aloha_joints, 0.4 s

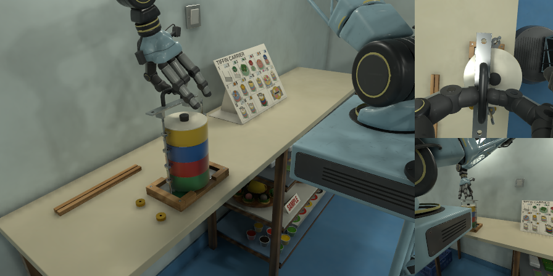R joints 32 56 86 113 -61 91 -107, 569 165 304, -4 -28 -96, -100 -4 6, 6, tips 0 -17 157, 30 95 176, 0 12 159, -30 103 174. Torso joints 557. Base. Camera -72 759 592, 59 -67 -45, -76 -64 -4
[0.561, 0.982, 1.509, 1.979, -1.064, 1.585, -1.859, 0.04, 0.000, -0.017, 0.157, 0.030, 0.095, 0.176, 0.000, 0.012, 0.159, -0.030, 0.103, 0.174, 0.557, 0.000, 0.000, 0.000]

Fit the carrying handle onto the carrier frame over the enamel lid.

[0.577, 0.974, 1.518, 2.003, -1.056, 1.577, -1.843, 0.00, 0.000, -0.009, 0.153, 0.030, 0.095, 0.176, 0.000, -0.001, 0.152, -0.030, 0.108, 0.170, 0.557, 0.000, 0.000, 0.000]
